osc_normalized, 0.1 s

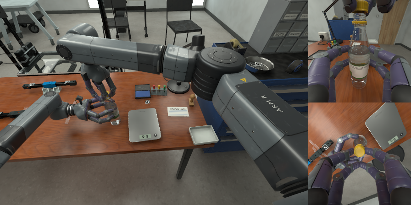R 642 193 229, 0 1 -100, -56 -83 -1, 24, tips 22 -21 175, 22 22 175, -22 6 174, -22 -6 174. L 657 179 115, 4 -100 -9, -100 -4 -1, 47, tips 23 32 174, 22 -34 175, -22 -35 175, -22 35 174. Camera 130 -6 697, 69 -5 -72, -8 -100 0

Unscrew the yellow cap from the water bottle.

[-0.002, 0.000, 0.003, 0.001, -0.001, 0.015, 0.88, 0.000, 0.000, 0.000, 0.006, -0.004, -0.005, 0.000, 0.000, 0.000, 0.000, 0.000, 0.000, 0.000, 0.000, 0.000, 0.000, 0.000, 0.000, 0.57, 0.000, 0.000, 0.000, 0.000, 0.000, 0.000, 0.000, 0.000, 0.000, 0.000, 0.000, 0.000]
